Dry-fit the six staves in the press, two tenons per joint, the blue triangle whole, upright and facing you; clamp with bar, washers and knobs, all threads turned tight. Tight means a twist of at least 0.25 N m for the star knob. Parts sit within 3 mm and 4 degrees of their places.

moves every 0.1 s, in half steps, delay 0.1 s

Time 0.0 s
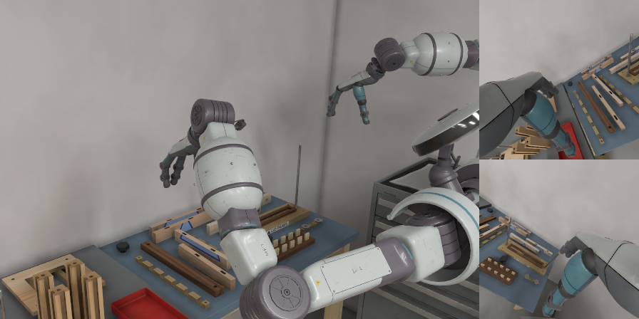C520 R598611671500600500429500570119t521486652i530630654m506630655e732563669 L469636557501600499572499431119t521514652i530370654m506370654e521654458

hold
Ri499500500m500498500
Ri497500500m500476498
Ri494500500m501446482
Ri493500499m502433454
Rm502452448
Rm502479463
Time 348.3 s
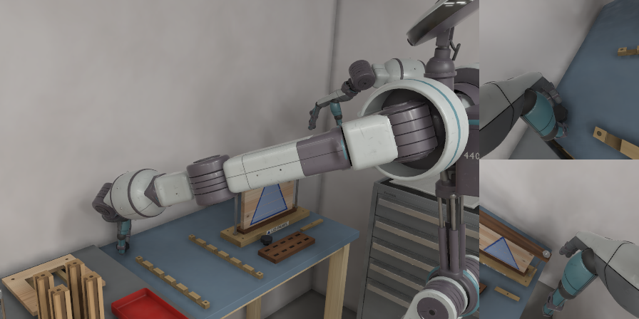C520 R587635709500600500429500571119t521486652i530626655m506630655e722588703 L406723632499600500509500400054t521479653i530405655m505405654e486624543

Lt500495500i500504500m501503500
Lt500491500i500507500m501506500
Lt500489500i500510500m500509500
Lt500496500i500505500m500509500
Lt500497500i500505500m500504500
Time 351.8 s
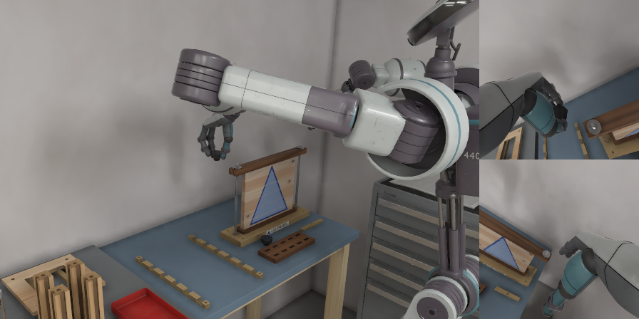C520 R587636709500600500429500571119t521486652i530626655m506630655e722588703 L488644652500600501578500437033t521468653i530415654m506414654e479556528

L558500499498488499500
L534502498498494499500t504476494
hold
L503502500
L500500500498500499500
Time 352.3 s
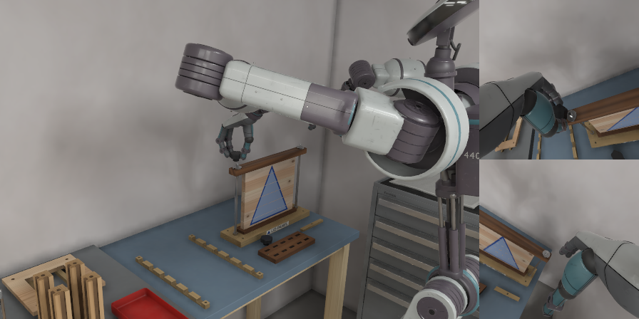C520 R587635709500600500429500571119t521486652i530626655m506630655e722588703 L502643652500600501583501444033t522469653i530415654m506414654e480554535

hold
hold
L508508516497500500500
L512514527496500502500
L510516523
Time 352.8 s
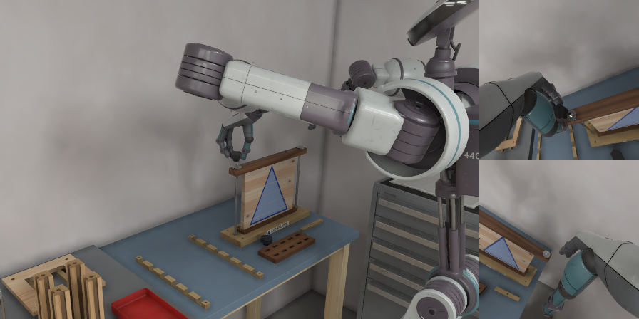C520 R587635709500600500429500571119t521486652i530626655m506630655e722587703 L502644653500600500583500444033t522469653i530415654m506414654e481554537

L503512510
L500510500
L500508497
L500508497
L500508500
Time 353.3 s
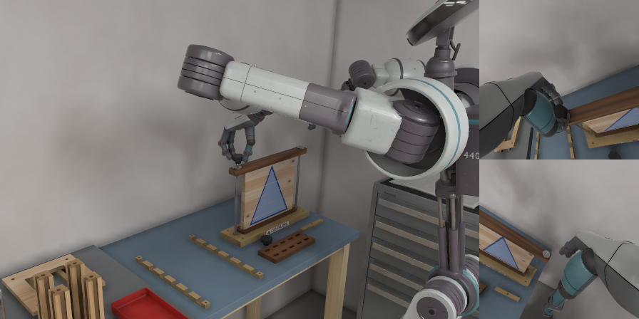C520 R587635709500600500429500571119t521486652i530626655m506630655e722588703 L504647656499600498583500444033t522469653i530415654m506414654e481556541

L499506502
L500508500
hold
hold
L499504502e502494504
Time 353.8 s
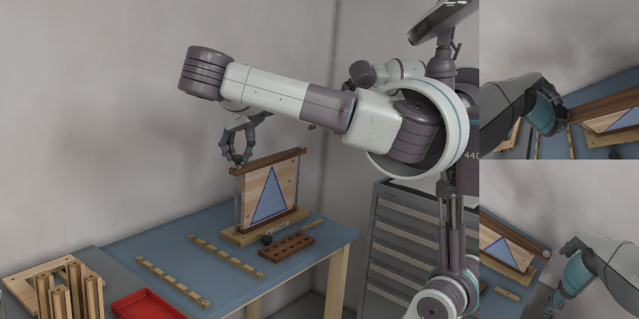C520 R587635709500600500429500571119t521486652i530626655m506630655e722587703 L504648655499600499583500444033t522469653i530415654m506415654e481556541

L499500502
L500494500
L500486500
L500480500
L500480500
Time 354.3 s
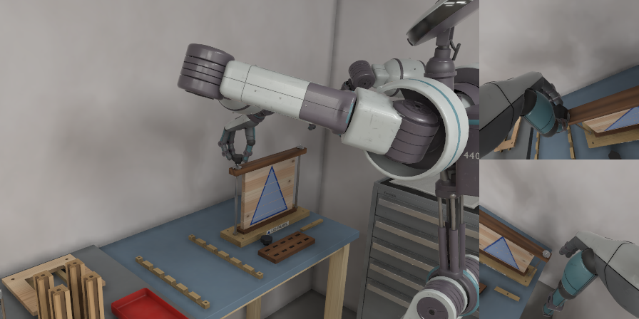C520 R587635709500600500429500571119t521486652i530626655m506630655e722588703 L504647656499600498583500444033t522469653i530415654m506414654e481555541

L500486500
L500490500
hold
hold
hold
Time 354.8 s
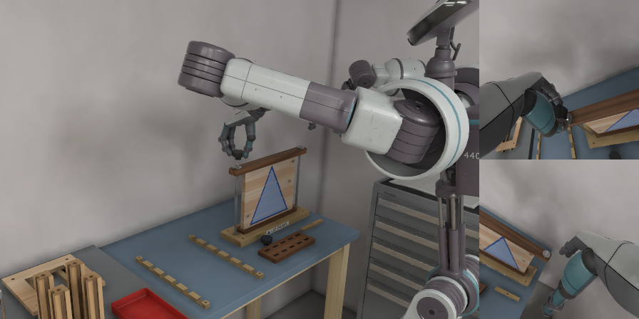C520 R587635709500600500429500571119t521486652i530626655m506630655e722588703 L504643656499600498583500444033t522469653i530415654m506414654e481553540

L497508500498500499500
L494516501
L497520500
L498516499
L500508500
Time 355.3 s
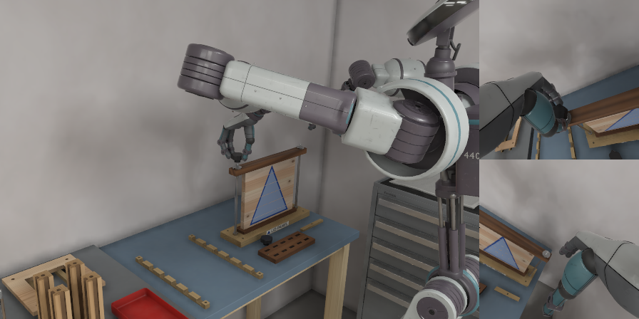C520 R587635709500600500429500571119t521486652i530626655m506630655e722588703 L503646656500600498583499444033t522469653i530415654m506414654e481555541

hold
hold
hold
L500502500
hold
hold
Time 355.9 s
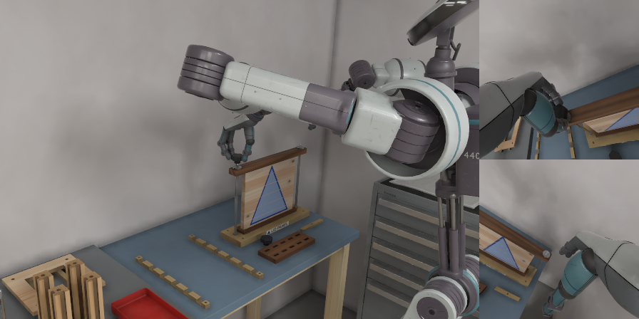C520 R587635709500600500429500571119t521486652i530626655m506630655e722588703 L503647656500600498583499444033t522469653i530415654m506414654e481556541

hold
L500502500
L500506500e502494504
L500508500e502496504
L500506500
L500504500
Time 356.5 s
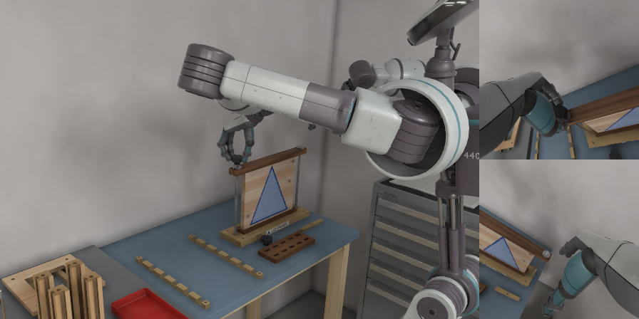C520 R587635709500600500429500571119t521486652i530626655m506630655e722588703 L503648656500600498583499444033t522469653i530415654m506415654e481555541

L501506498
hold
hold
hold
hold
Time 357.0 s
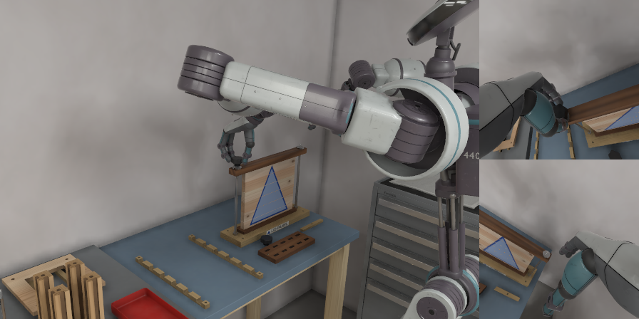C520 R587635709500600500429500571119t521486652i530626655m506630655e722587703 L503649656500600498583499444033t523469653i531415654m506415654e481556542

hold
R496510489500506500500t500508501i500499500m500497500
R488524479500514500500t500511501i500495500m500493500
R477544460500522500500t500513501i500493500m500490500
R468558446500530500500t500511500i500495498m500489500e430524527
R464570435501536498500t500511500m500489500 Lt502475493i499516496m500508497
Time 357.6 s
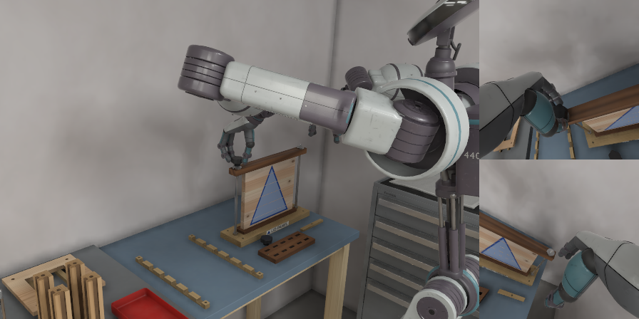C520 R584642703500600499438500579100t521499653i529617657m506622655e717590705 L503649656500600498583499444033t523469653i531415654m506415654e481556542

R460574433501538498500t500511500i500497499m500489500
R460576427500540500500t500511500i500494500m500489500
R460576427500540500500t500511500i500491500m500489500
R461578428501540498500t500510500i500489500m500489500e370564510
R460578430500540497500t500503500i500489500m500489500
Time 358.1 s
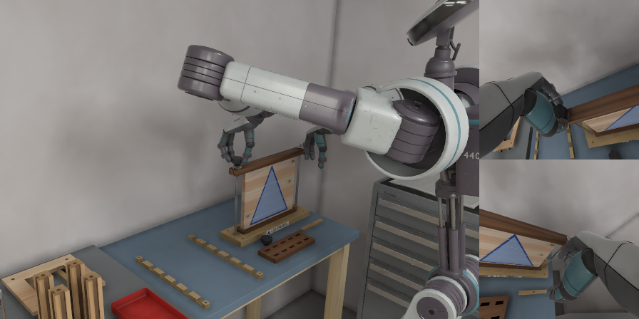C520 R574661685499600499470500595070t521516653i529608655m506604655e690603711 L503649656500600498583499444033t522469653i530415654m506415654e481556542

R458576429500540497500t500501500i500489500m500495500e370570490 L500498500498500499500
R460576427500540497500t500501500i500495500m500496500e368548486
R460576427501540498500t500502500i500496500e365518486
R460576430501540498500t500502500m500498500e363502482
R459576432501540498500t501512499i500491499m500495499e365498476
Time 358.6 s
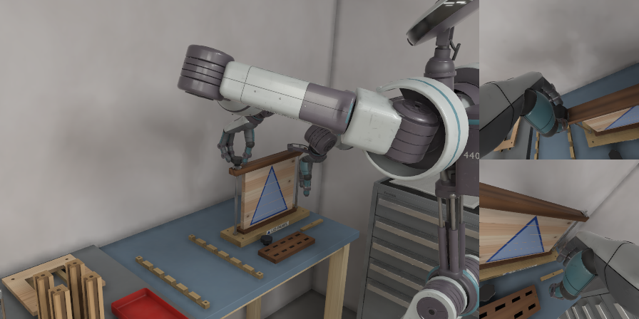C520 R564681667499600500506500600056t521519653i529596655m506595655e656616709 L503649656500600497583498444033t522469653i530415654m506415654e481556542

R455576436498538499500t500501500i500499500m500501500e371496468
R446572449498538499500m500501500e375490464
R436568462498540499500e381488458
R425566476498540499500e399512452
R417564488500540500500e419540444
